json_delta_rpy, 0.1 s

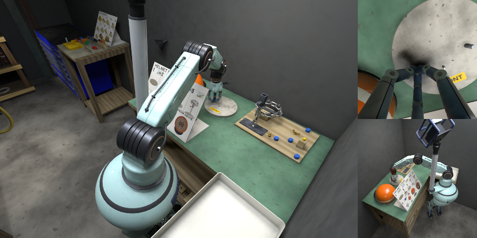R 277 613 33, 5 8 -100, -16 -98 -9, 0, tips 0 -8 145, 6 2 146, -8 6 146. Base. Camera 144 -386 738, -7 75 -66, 100 9 -1

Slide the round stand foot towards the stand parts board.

{"arm": {"position": {"x": -0.7, "y": -2.3, "z": -0.1}, "grip": 0.24}}
